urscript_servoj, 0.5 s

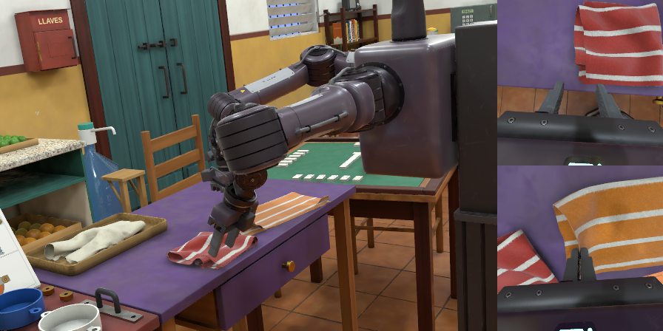R joints 98 -10 -114 57 -75 19 -11, 525 64 852, -1 -5 -100, -19 -98 5, 2. L joints 86 89 -102 140 -58 -33 -49, 391 292 860, 47 1 -88, 1 -100 0, 49. Torso joints 675. Base. Camera -427 1213 1341, 60 -77 -24, -80 -59 -11
servoj([1.7070, -0.1813, -1.9845, 1.0010, -1.3152, 0.3368, -0.1848]) # right
rq_move(250) # right
servoj([1.5007, 1.5604, -1.7812, 2.4368, -1.0145, -0.5764, -0.8501]) # left
rq_move(141) # left
set_torso([0.675])
set_base([0.000, 0.000, 0.0000])

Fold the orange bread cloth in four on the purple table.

servoj([1.8138, -0.1345, -2.0442, 1.1239, -1.2442, 0.4297, -0.1128]) # right
rq_move(246) # right
servoj([1.5037, 1.5619, -1.7785, 2.4381, -1.0194, -0.5730, -0.8475]) # left
set_torso([0.674])
